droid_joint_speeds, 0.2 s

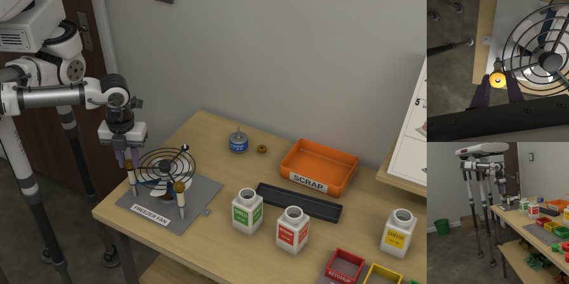R joints 114 107 -82 138 107 -82 113, 473 -209 125, 0 0 -100, 100 2 0, 27. Torso joints 647. Base. Camera 883 -1124 998, -15 75 -64, 99 16 -5

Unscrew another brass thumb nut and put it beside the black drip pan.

[-0.05, -0.26, 0.09, 0.02, -0.14, -0.26, -2.07, 1.00, 0.003, 0.000, 0.000, 0.00]
